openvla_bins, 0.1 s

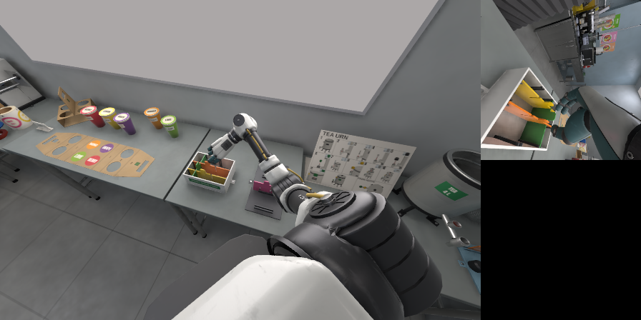R -122 -12 759, -56 27 79, -50 65 -57, 29, tips 15 25 124, 23 69 126, 6 69 126, -10 40 64, -21 39 59. Base. Head -35 50. Camera 742, 0 -63 -77

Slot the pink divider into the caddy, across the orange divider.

138 131 124 122 151 149 77 128 128 128 128 128 128 128 128 128 128 128 129 128 128 128 128 128 128 128 128
